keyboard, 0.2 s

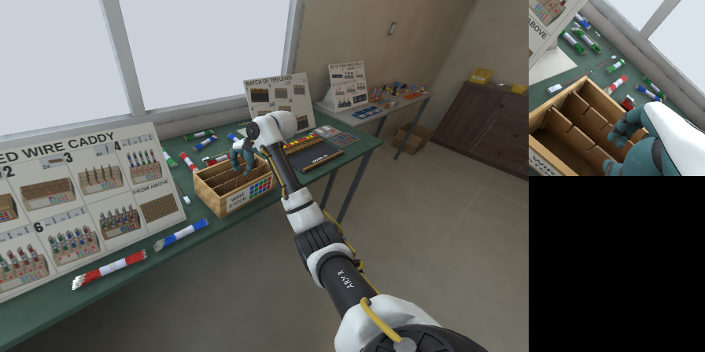R -34 446 599, -4 100 1, -77 -3 63, 22, tips 15 28 124, 24 66 125, 7 65 126, -10 40 66, -22 39 59. Base. Head -40 32. Camera 1338, 6 61 79, 100 -9 0

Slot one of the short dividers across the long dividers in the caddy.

> d5 r12 s29 i1 e1 j2
